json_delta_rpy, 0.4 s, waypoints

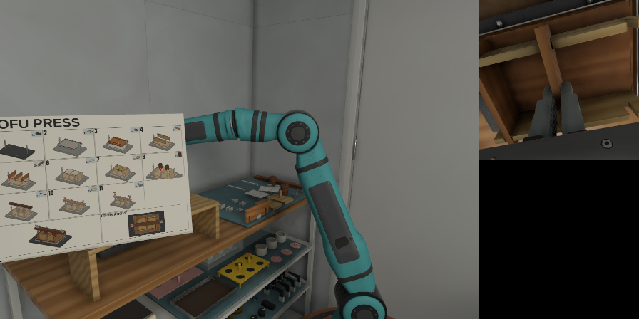R 652 503 97, 0 0 -100, 15 -99 0, 7. Base. Camera -340 890 489, 73 -65 -22, -66 -75 1

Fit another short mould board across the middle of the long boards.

{"arm": {"position": {"x": 0.4, "y": -0.2, "z": -17.5}, "grip": 0.00}, "base": {"forward": -0.5, "left": -0.2, "turn_left": 0.1}}
